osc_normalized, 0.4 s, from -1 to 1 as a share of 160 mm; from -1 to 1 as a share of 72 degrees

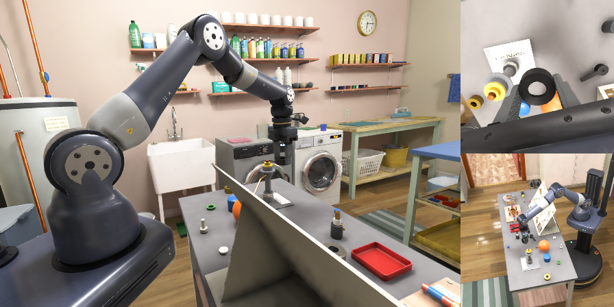R 595 -255 1002, 0 0 -100, -65 -76 0, 51. Base. Camera -183 -409 1216, 88 41 -23, 41 -91 -7

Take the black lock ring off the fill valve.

[-0.199, -0.260, -0.436, -0.002, -0.001, -0.101, 0.25, 0.000, 0.000, 0.000]
